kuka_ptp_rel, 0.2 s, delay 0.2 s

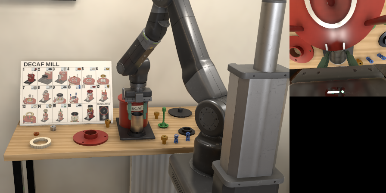R joints -34 40 97 0 43 34, 469 194 92, 0 0 -100, -1 -100 0, 53. Torso joints 491. Base. Camera -926 435 652, 93 -18 -32, -18 -98 3

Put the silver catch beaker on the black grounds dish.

PTP_REL {A1 0.02, A2 0.42, A3 0.21, A4 0.00, A5 -0.63, A6 -0.03}
GRIP(46.9)
